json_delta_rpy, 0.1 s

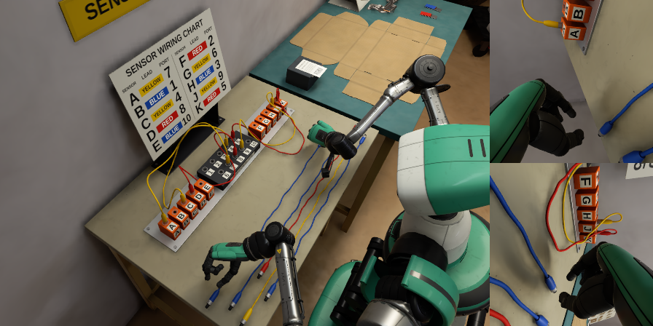R 483 -253 895, 0 -73 -68, 100 -1 1, 10, tips 15 29 124, 15 64 126, 7 44 74, -10 40 66, -21 39 59. L 493 388 922, 0 69 -72, -100 -5 -5, 10, tips 15 -29 124, 15 -65 126, 7 -44 74, -10 -40 66, -21 -39 60. Base. Camera 262 622 1805, 33 -53 -78, -84 -55 2

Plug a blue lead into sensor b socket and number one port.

{"left": {"position": {"x": -3.1, "y": 2.5, "z": -7.4}, "rotation": {"roll": 1.0, "pitch": 0.4, "yaw": -0.7}}}
